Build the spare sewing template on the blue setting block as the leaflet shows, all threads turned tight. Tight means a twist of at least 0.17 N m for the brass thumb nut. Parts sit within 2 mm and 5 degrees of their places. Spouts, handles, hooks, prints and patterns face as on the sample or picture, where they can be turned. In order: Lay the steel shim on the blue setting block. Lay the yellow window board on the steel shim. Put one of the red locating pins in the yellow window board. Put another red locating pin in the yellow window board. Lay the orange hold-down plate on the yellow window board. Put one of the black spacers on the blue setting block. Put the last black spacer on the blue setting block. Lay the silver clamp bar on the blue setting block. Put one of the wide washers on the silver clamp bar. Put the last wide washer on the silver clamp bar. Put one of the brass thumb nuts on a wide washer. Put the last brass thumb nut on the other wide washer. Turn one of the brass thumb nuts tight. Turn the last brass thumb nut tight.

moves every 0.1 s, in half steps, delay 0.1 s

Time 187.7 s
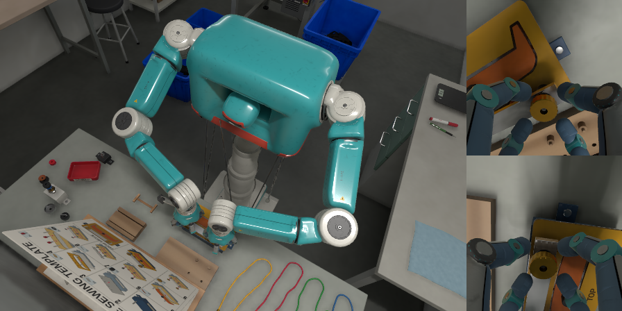C557 R483733333499600500582501557037t500475624i525500623m500525623r475500623e438676389 L510732316499600499600501495036t500525623i524500623m500475623r476500623e582673310

R501498502500394500500 L502496503500396500500
R501496502500394500500 L501496502500394500500
R501496502500394500500 L500498503501394502500
R501496502500394500500 L501498502501394502500
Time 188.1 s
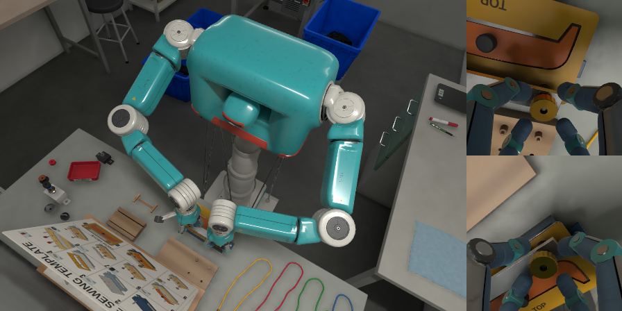C557 R483734333498600501517500598037t500475624i525500623m500525623r475500623e437671387 L510731316499600499574501567036t500525623i524500623m500475623r476500623e583678313

R501498502500412500500 L501498502500410500500
R501498502500452500500 L501498502500450500500
R501498502502484499500
R501496502
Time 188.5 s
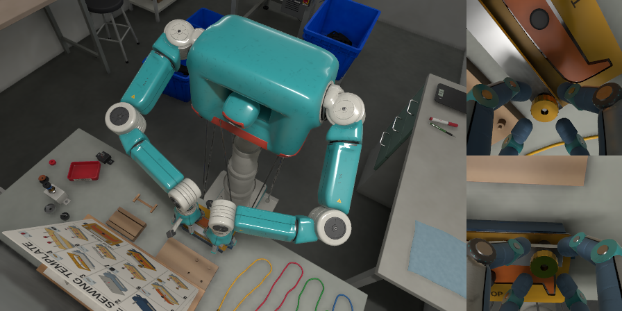C557 R483734333498600501467499595037t500475624i525500623m500525623r475500623e436669386 L510732316499600499532501595036t500525623i524500623m500475623r476500623e583682315

hold
Rt500506500i494500501m500494500r506500500 Lt500493500i495500500m500505500r505500500
Ri490500501 Lt500490500m500510500r510500500
Rt500506500i495500500m500494500r506500500 L500496500t500495500i495500500
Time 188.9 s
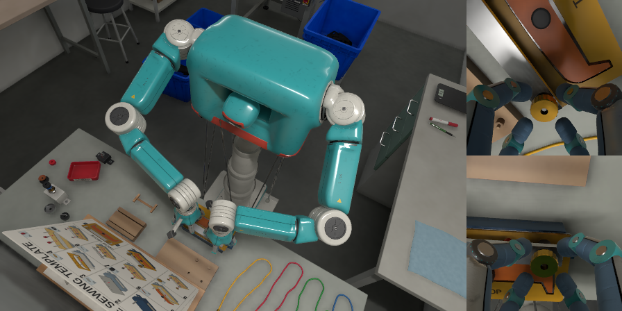C557 R483734333499600501467498594029t500479624i521500624m500522624r479500624e437669386 L510732316499600499532501595027t500519623i521500623m500479623r479500623e583682315

Rt500506499i493500499m500494499r506500499 Lt500495500i495500500m500504500r504500500
Rt500504498i494500497m500495498r504500498 Lt500500499i495500500m500499500r499500500
Rt500512494i481500491m500484492r516500492 Lt500495498i495500498m500505498r505500498
Rt500515491i476500486m500480488r520500488 Lt500485492i482500490m500520489r521500489
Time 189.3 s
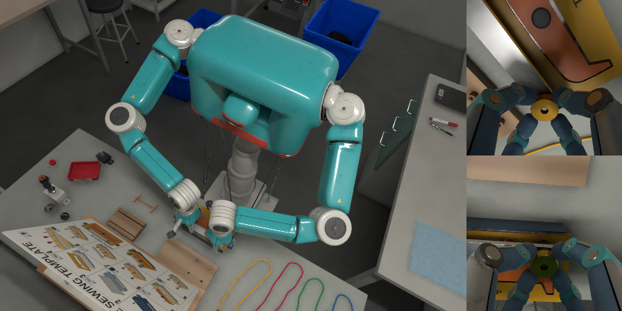C557 R483734333499600501467498594021t500482623i517500623m500516622r483500622e437669386 L510732316499600499532501595022t500518623i518500623m500482623r482500623e583682314

R501496502500516500500t500518490i473500483m500477486r524500485 L501498502500516500500t500482491i479500487m500523487r525500486
R501496502500556500500t500520489i471500481m500476485r525500484 L501496502500556500500t500481489i477500485m500524485r526500484
R501494502500590500500t500520488i470500480m500475484r526500483 L500496503498590501500i477500486m500523486r524500485e501470484
R501494502500604500500 L501496502498604501500t500481489i476500485m500524485r525500484
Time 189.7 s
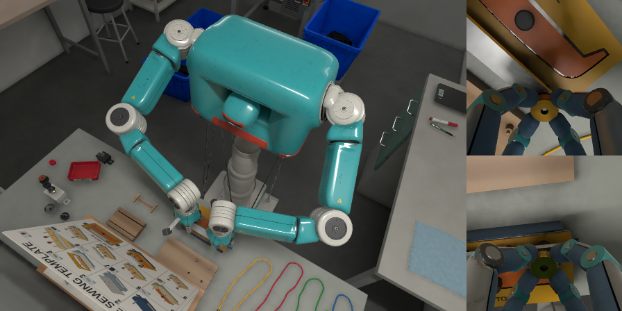C557 R483734333499600501503499600018t500484622i516500623m500515622r484500622e437671387 L510732316499600499564501577018t500516623i516500622m500485622r485500622e583678313

R501494502500606503500t500522486i468500477m500472480r529500479 L501496502497604500500t500480488i474500483m500527482r528500481
R501494502500606503500t500519489i471500481m500475484r526500483 L501496502499604498500
R500494503501604502500 L501496502499606498500t500483491i479500487m500523487r523500486
R500494503500606500500i472500481 L501496502500606500500
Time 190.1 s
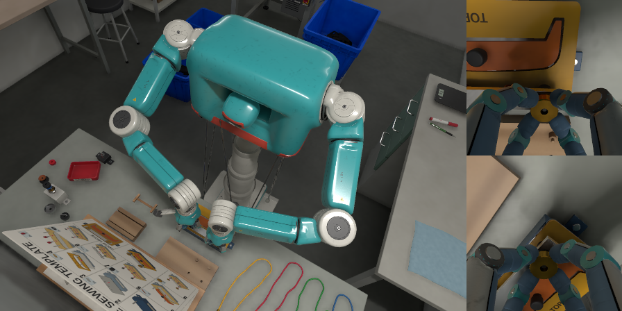C557 R483734333499600501573500569018t500484622i516500623m500515622r484500622e438675388 L510732316499600499600501510018t500516623i516500622m500485622r485500622e582673310

R500494503498606501500t500520487i470500479m500474482r528500481 L501496502500606500500
R500494503500606503500t500522486i467500476m500471479r531500478 L501496502497606500500
R500494503501606502500t500525483i465500471m500468475r533500474 L501496502497606500500t500483490i477500486m500524485r524500485
R500494503500606500500t500526482i463500469m500466473r535500472 L501496502499606498500t500481489i475500484m500527483r527500483
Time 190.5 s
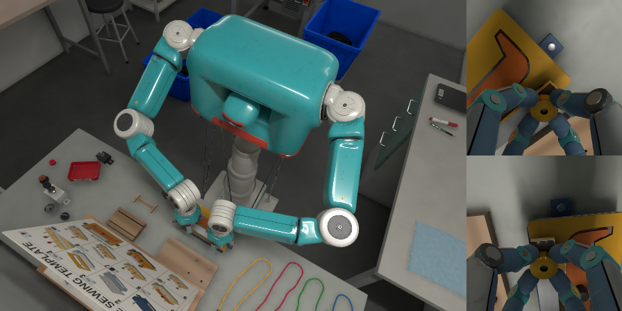C557 R483734333499600501600501497018t500484622i515500623m500515622r484500622e440680390 L510732316499600499577500436018t500516623i516500622m500484622r485500622e582668309

R500494503498604501500 L503496500499604498500t500479487i473500482m500529480r529500480
R500494503500606503500t500525482 L503496500500606500500t500478486i472500481m500530479r530500479
R500494503501606502500 L503496500500606500500
R500494503500604500500 L502496499497604500500
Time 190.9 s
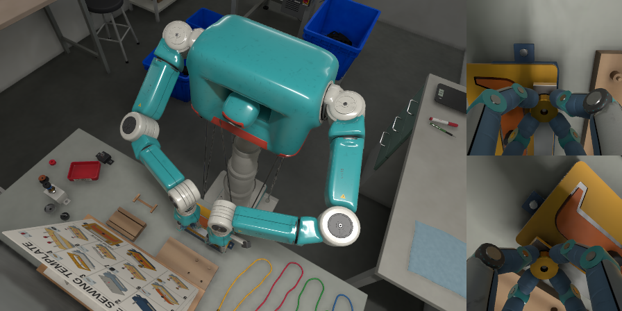C557 R483734333499600501569502427017t500485622i515500623m500515622r485500622e444686392 L510732316499600500510500400018t500516623i516500622m500485622r485500622e581665307

R500494503500604500500 L500496500497604500500
R500494503500604503500e516520508 L502496499498604501500
R500494503500606503500 L502496499498606501500
R500494503501606502500 L500496500497606500500
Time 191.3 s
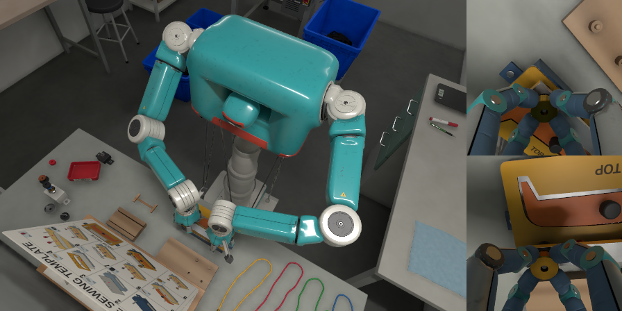C557 R483734333499600501499501400017t500485622i515500623m500515622r485500622e448691394 L510732316498600499437498422018t500516622i516500622m500485622r485500622e580661307

R500494503500606500500 L500496500497606500500
R500494503500606503500 L500496500499606498500e495478496
R498494504500590503500 L502496499499590498500
R498494504500548500500 L500496500498548501500
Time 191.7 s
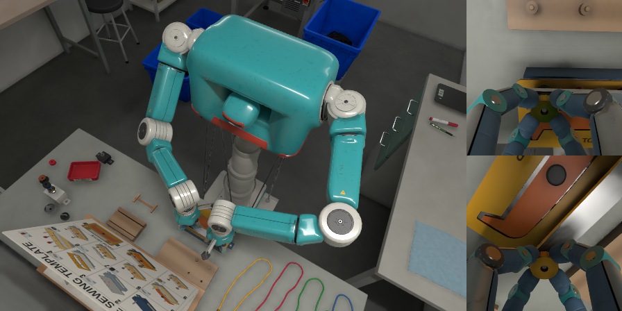C557 R483734333499600501431500428017t500484622i516500623m500515621r485500622e454696396 L510732316499600499401499485017t500516623i516500622m500485622r485500622e579657306

R500494503500514500500 L500494500498514501500
hold
hold
Rt500516491i474500484m500477486r523500486 Lt500486493i482500490m499520489r520500489
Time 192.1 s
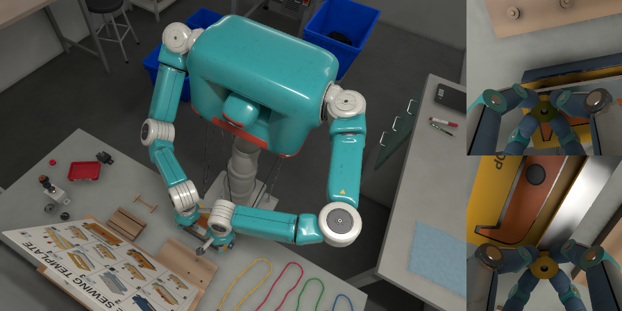C557 R483734333499600501426500432017t500484622i516500623m500515621r485500622e454696396 L510732316499600499400499492018t500516623i516500622m500485622r485500622e579657306

Rt500503499i495500498m500496498r505500498 Lt500498499i497500499m500504499r504500499
Rt500499500i501500500m500501500r499500500 Lt500501500i501500500m500499500r499500500
Rt500498500i502500500m500502500r498500500 L500496500t500502500i502500500m500498500r498500500
Rt500497499i502500499m500503499r497500499 Lt500503499i503500499m500497499r497500499
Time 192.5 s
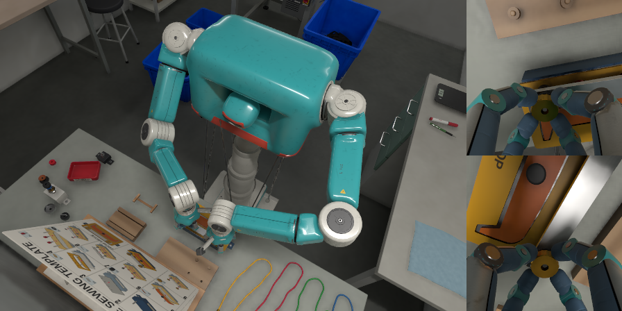C557 R483734333499600501426500432023t500482623i519500624m500518622r483500622e454696396 L510732316499600499400499492022t500518623i518500623m500482623r482500623e579657306

Rt500495499i506500499m500505500r495500500 L501498502500500500500t500506499i506500499m500494499r495500499
Rt500495500i506500499m500506501r494500501 Lt500505500i506500501m500494500r494500500
Rt500496501i505500500r495500501
R501498502500484500500r496500501 L501496502500484500500t500502501
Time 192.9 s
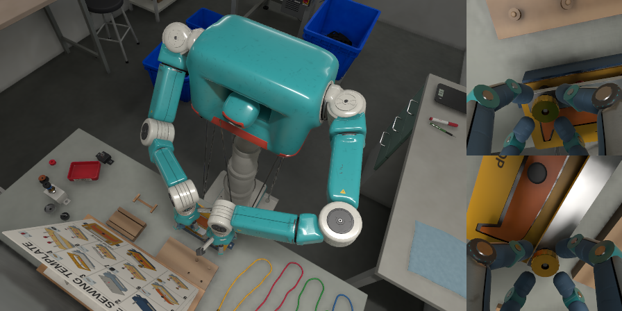C557 R483733333499600501427500432033t500477622i524500623m500523623r478500622e454696396 L510732316499600499400499492033t500523623i523500623m500477622r476500623e579657306

R501498502500444500500 L501496502500444500500r499500500
R501496502500410500500m500501500 L500498503501410502500t500501500i501500500
R501496502499396498500 L500498503501396502500
R501496502499396498500 L501498502500394500500
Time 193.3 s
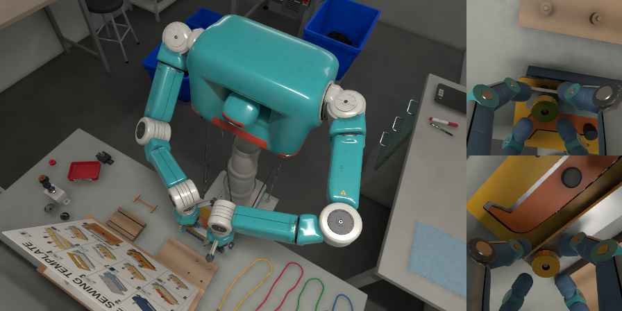C557 R483733333499600501475501403035t500476623i525500623m500524623r476500623e449693395 L510732316499600499420498440035t500525623i524500623m500476623r475500623e580660306

R501498502500396500500 L501498502500394500500
R501498502502394499500 L501496502501394502500e504510502
R500496500502394499500 L501496502501394502500
R501496502500396500500 L500498503501396502500
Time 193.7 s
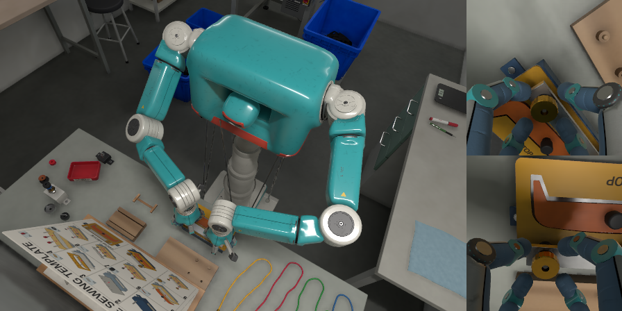C557 R483733333499600501550502413035t500476623i525500623m500524623r476500623e444687393 L510731316499600499486499401035t500525623i524500623m500476623r475500623e581662307

R501498502499394498500 L500498503500396500500
R501496502500394497500 L501496502502394499500
R501496502500394500500 L501498502503394500500
R501496502500396500500 L500498500501396502500
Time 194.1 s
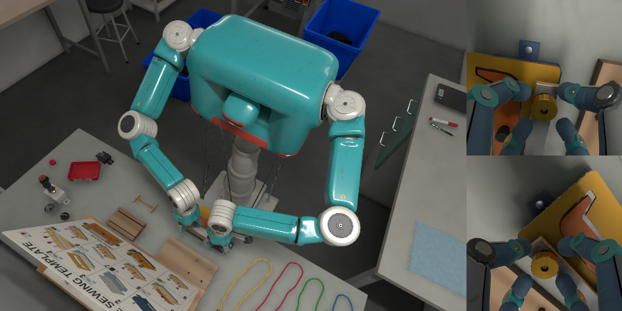C557 R483734333499600501597502474035t500476623i525500623m500524623r476500623e441682391 L510732316499600499560500420035t500525623i524500623m500476623r475500623e582667308

R501496502500394500500 L501496502500394500500
R501498502500394497500 L501496502500394500500
R501498502500396497500 L501498502500396500500e502516506
R501498502500396500500 L501498502501396502500
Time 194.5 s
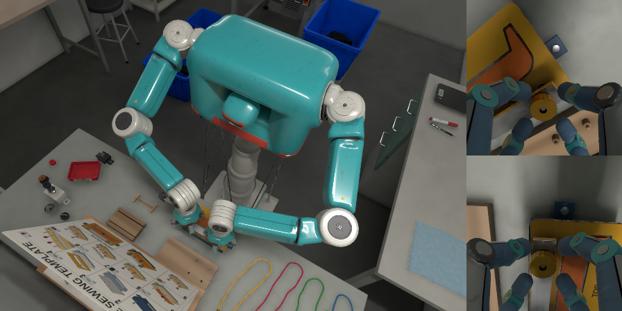C557 R483734333499600501587500549035t500476623i525500623m500524623r476500623e438677389 L510732316499600499599501485035t500525623i524500623m500476623r475500623e582671310

R501496502500394500500 L501496502501394502500
R501496502499394498500 L500496503500394500500
R501498502499394498500 L501498502500394500500
R501498502500394500500 L501498502501394502500
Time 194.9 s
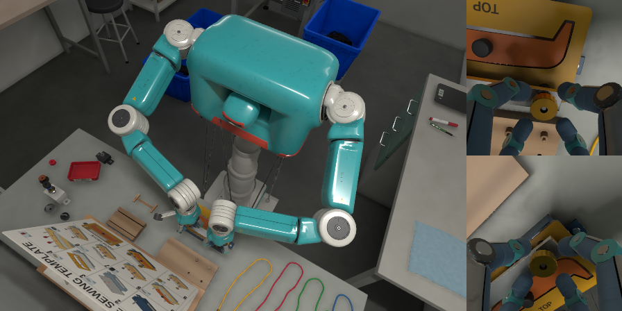C557 R483734333499600501527499596035t500476623i525500623m500524623r476500623e437672387 L510732316499600499581501559035t500525623i524500623m500476623r475500623e583677312

R501496502500394500500 L501498502501394502500
R501496502502412499500 L501498502500412500500e499518508
R501498502500452500500 L500498503500452500500
R501498502499484498500 L498496501500484500500
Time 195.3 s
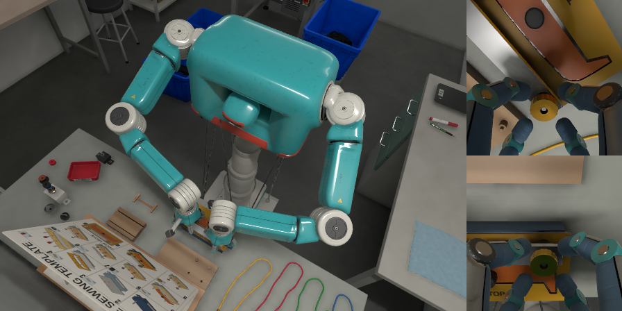C557 R483734333498600501468498595035t500476623i525500623m500524623r476500623e437669386 L510732316499600499533502594035t500525623i524500623m500476623r475500623e583681314

hold
L501496502
Rt500506500i494500500m500494500r506500500 Lt500494500i494500500m500506500r506500500
R500498500503502500500m500495500 Lt500495499i496500499m500503499r504500499
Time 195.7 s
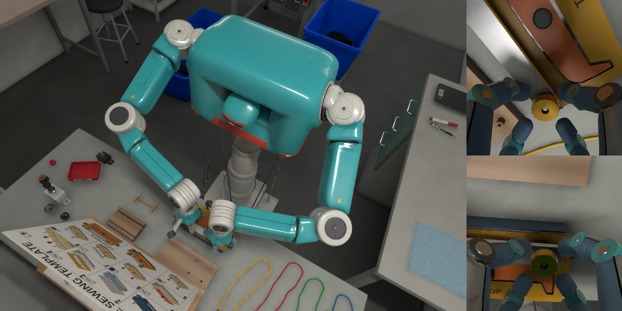C557 R483734333499600501466499594033t500477623i524500623m500523623r476500623e436669386 L510732316499600499532501595033t500524623i524500623m500477623r476500623e583681314

Rt500512495i483500493m500483493r517500493 L500498500t500488495i482500493m500517493r518500493
R501498502t500504500i496500500m500496500r504500500 Lt500496500i495500500m500504500r504500500
Rt500498501i502500501m500500501r498500501 Lt500503502i501500502m500501502r499500502
Rt500511495i484500492m500486493r516500492 L501498502t500492497i489500495m500509496r511500495
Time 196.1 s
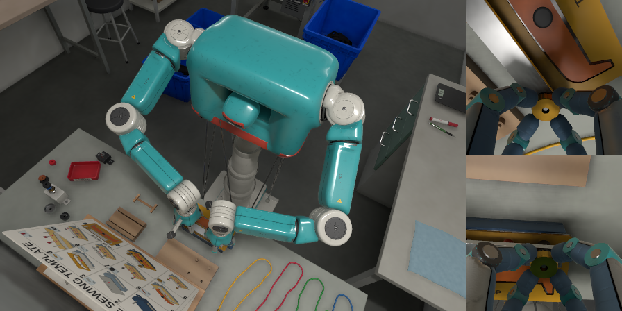C557 R483734333499600502467498594023t500481623i519500623m500517622r482500623e437669386 L510732316499600499532501595023t500519623i518500623m500483622r482500623e583680314

Rt500524485i467500477m500469478r532500477 Lt500479487i472500480m500527481r529500480
Rt500531476i460500464m500462465r539500464 Lt500473481i465500471m500533472r536500471
R500496500500502500500i462500465m500464467r537500466 L501496502500504500500
R499496498500534500500i461500465m500465469r535500468 L501496502499536498500t500472479i464500469m500533471r537500468
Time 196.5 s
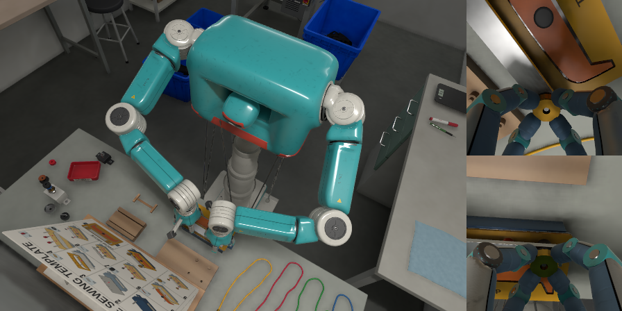C557 R483734333499600503467497594017t500483622i517500621m500513620r487500621e437669386 L510732316499600499533501595017t500518622i514500620m500487619r484500621e583681314

R499496498498576501500r535500469 L504498502499576498500i466500470m500532474r538500467
R497496500500600503500t500529478 L504498502500600497500t500471478r538500466
R497496500501606502500 L506498501500606497500
R497496500502610503500 L504500499500608497500
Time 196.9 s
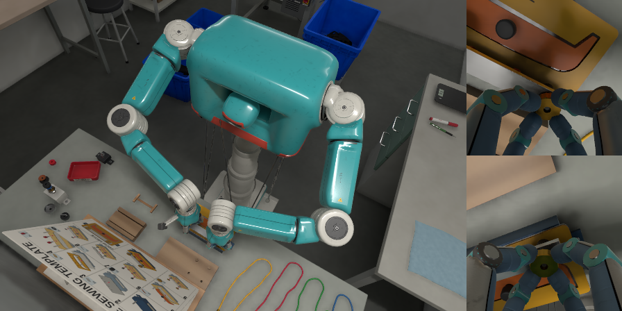C557 R483734333500600502530498595017t500483622i517500621m500513620r486500621e437673387 L509731316499600499583501555013t500514620i513500620m500488620r485500621e582676311

R496496501502608503500 L504504499499606498500t500477482i466500469m500532470r536500468
R496496501502608503500e502510506 L504504499499606498500
R495496504501608502500m501466470 L505504496499606498500
R495496504500608503500 L505504496499606498500
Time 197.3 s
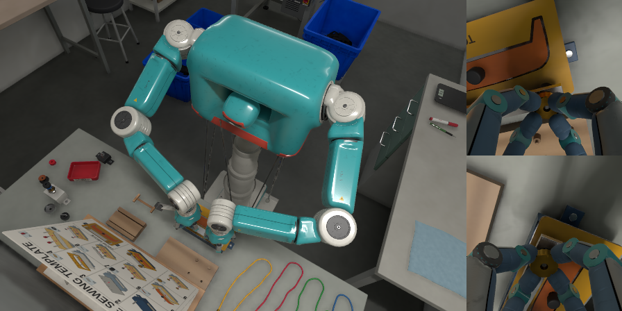C557 R483734333500600502589499546017t500483622i517500621m500513620r486500621e439676388 L510731317499600499598500481013t500514620i513500620m500488620r485500621e581671310

R495496504502608503500 L504504495499608498500
R496496505502608503500 L504504495499608498500
R496496505502608503500 L504504495497606500500
R496496505501608502500 L501504494497606500500
